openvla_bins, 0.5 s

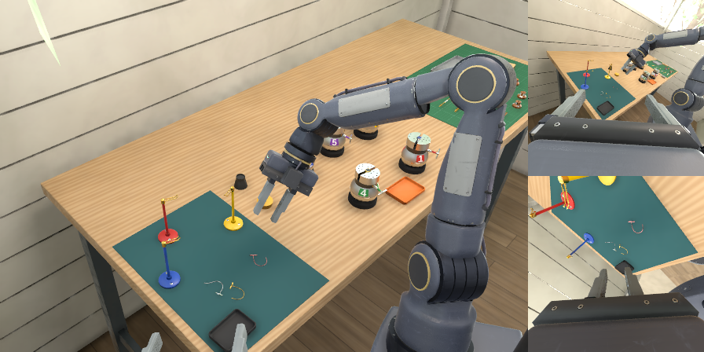R 6 77 1039, -47 87 17, 87 42 26, 31. L -90 221 667, 8 -39 92, 98 -15 -15, 110. Camera 880, 2 -77 -63

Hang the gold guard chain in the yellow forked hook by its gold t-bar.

110 162 125 176 86 98 73 128 128 128 128 128 128 255
